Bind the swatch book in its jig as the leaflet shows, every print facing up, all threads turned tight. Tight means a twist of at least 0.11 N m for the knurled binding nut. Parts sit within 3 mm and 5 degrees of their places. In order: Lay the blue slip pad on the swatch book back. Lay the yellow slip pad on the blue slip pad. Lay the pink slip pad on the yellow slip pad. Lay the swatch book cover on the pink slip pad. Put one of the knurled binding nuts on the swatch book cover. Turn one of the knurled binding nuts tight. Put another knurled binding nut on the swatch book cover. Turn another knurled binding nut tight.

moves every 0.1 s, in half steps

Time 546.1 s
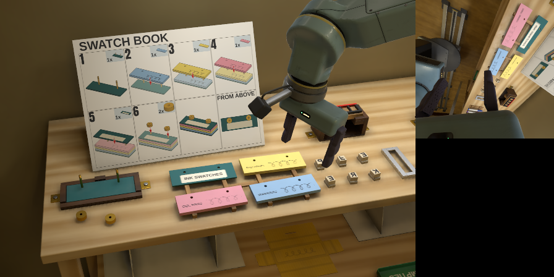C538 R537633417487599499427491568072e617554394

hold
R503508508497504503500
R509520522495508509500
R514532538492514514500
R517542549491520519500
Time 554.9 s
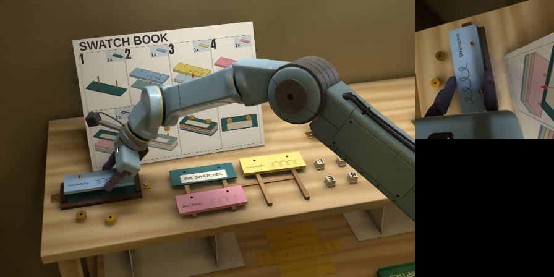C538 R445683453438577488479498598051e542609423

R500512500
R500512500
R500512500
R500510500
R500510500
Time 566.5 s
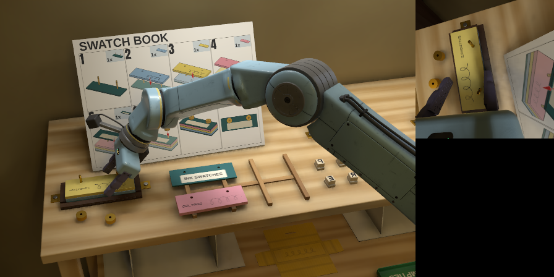C538 R445685453438578487480500598062e541610423

R527452501
R555456494
R582472492500498500500
R595492490
R600500490
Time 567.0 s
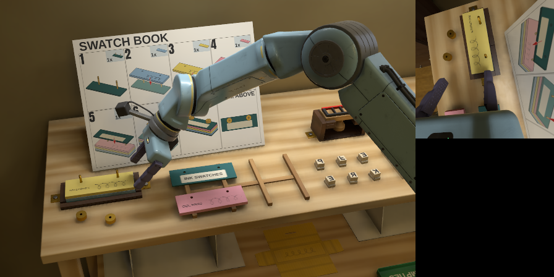C538 R464676452438577487479499598072e554594425

R600498487499498499500
R602500489
R603500490500496500500
R602500489
R600502487e584472516
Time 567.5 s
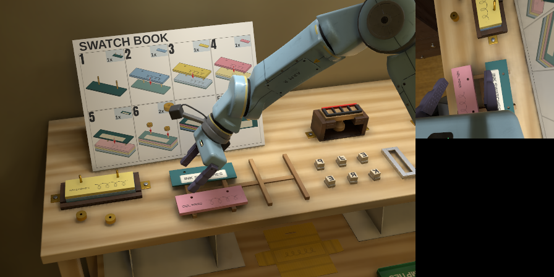C538 R489676449438577486477499597072e576582430

R599502489500498497500e581476513
R590500492
R571500492499498499500
R547500494
R521502498
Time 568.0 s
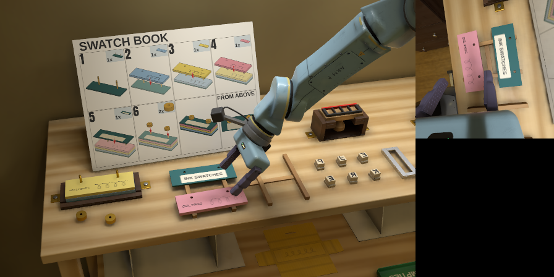C538 R511676447439578485476500597072e594577432

hold
hold
R500500500
R499502499500500500493
R490516496
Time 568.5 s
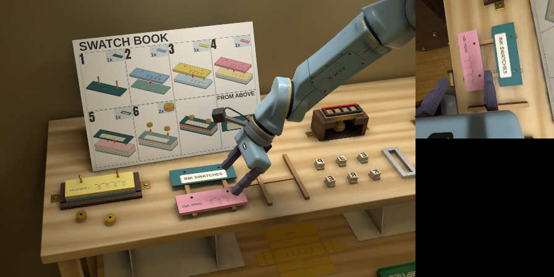C538 R510676447439578485476500597065e594577432

R480532492
R474540489
R477542489501500501500
R487538493
R497530497500500500475
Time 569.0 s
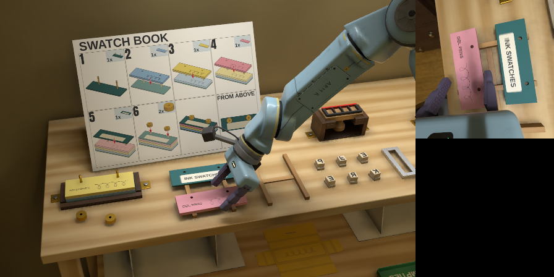C538 R505687445439578485476499597065e590585438

R501516496
R501506496
hold
hold
hold
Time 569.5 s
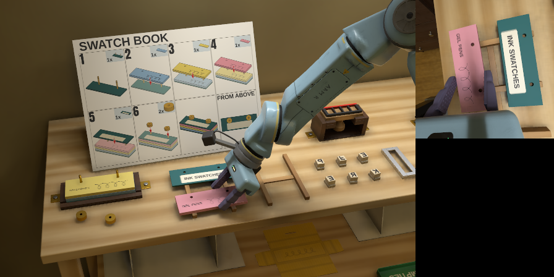C538 R506688444439578485476500597051e590587439

hold
hold
hold
R500478500
R494456500
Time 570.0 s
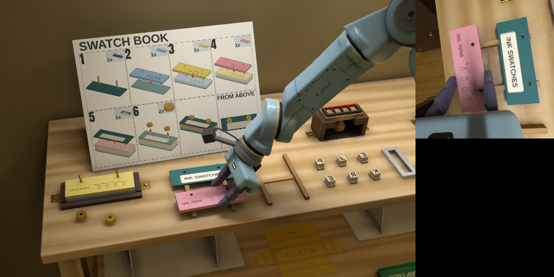C538 R505685444439578485476500597051e590585438

R475444501
R451446506
R427464511
R411484515501502501500
R403498515
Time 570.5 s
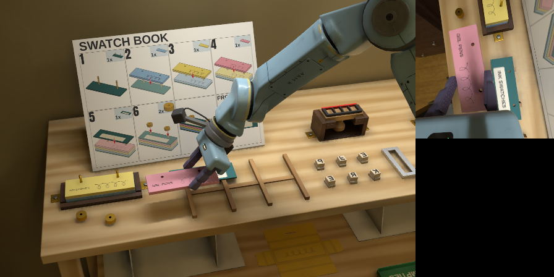C538 R490676446439578485476499597051e577580429

R404500514
R403500515500502500500
R404500517
R406498515
R406500515500502503500
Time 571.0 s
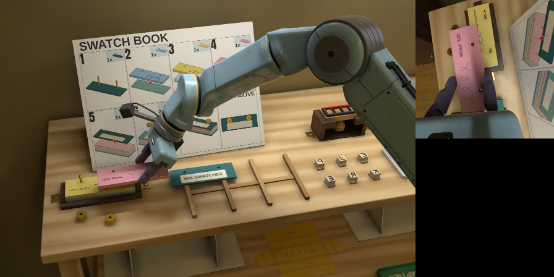C538 R462675450439578486477500597051e556591424

R408502515
R418504514
R441510510500502500500
R466518507
R485512505
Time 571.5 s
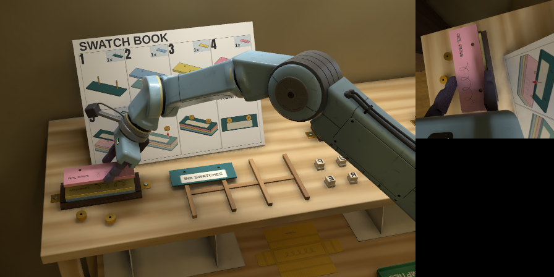C538 R445678453439578487479500598051e541605420

hold
hold
hold
hold
R500502500
R500506500
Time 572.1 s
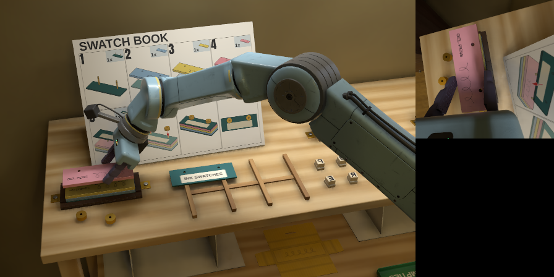C538 R445678453438578487479500598051e541606420

R500510500
R501510501
R500510500
R500512500
R500512500
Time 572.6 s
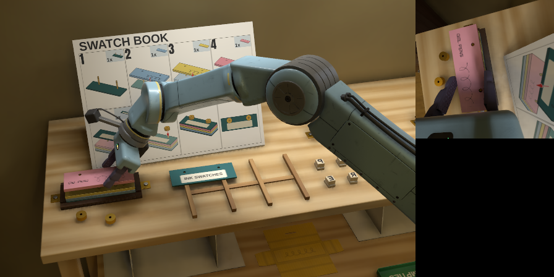C538 R445681453438578487479499598051e541608421

R500512500
R500512500
R500512500
R500510500
R500508500
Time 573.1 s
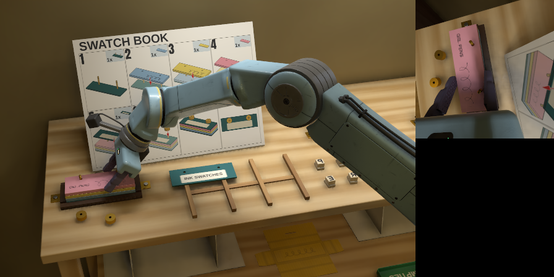C538 R445685453438578487479500598051e540610422

hold
hold
R500500500
hold
hold
hold
R500500500500500500511
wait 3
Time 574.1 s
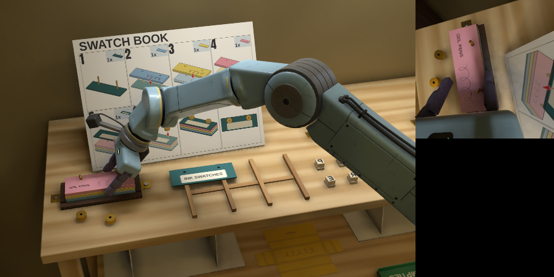C538 R445685453439578487479500598062e540610422

R499494501
R499478504
R509464505501500501510
R536462509
R563470515
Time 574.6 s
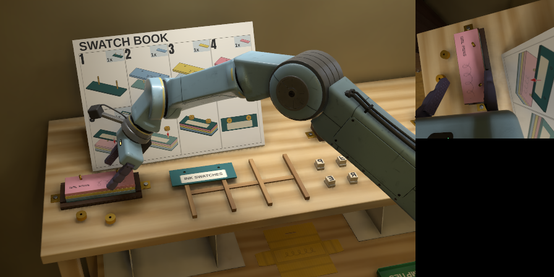C538 R447679454438577487479499598068e543604422

R581484519499500501500
R591494520
R595500521
R595500521
R593500521
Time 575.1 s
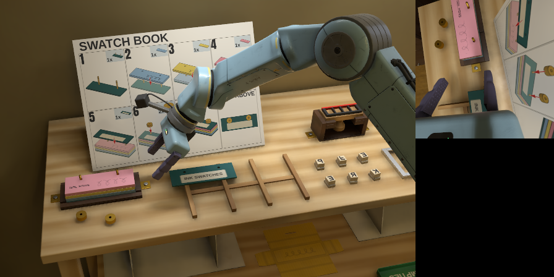C538 R473676460437577487479499598072e562591429

R593500521
R594500520499500501500
R593498521
R588500520e570484519
R577500518e564488517
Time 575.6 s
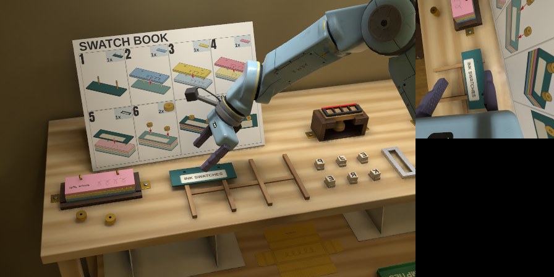C538 R498676466436576487479499598072e581585435

R558500514e546492510
R537500507e527494503
R518500504e511498503
Re501500501
hold
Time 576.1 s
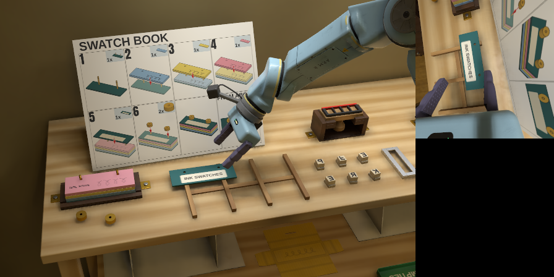C538 R507676468437576487479499598072e589583436

hold
R489516495500500500493
R476534491
R471544489
R477544489
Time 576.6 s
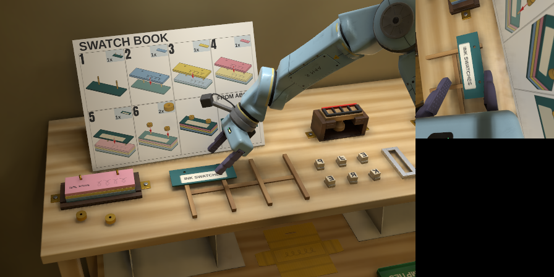C538 R503682466437576487479499598065e585587438

R486540492
R493532496500500500475
R500518497
R501506496
hold
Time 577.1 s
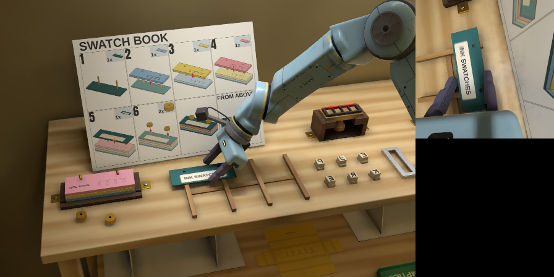C538 R501688465437576487479499598051e584592441

hold
hold
R500478500
R494454497
R469440492
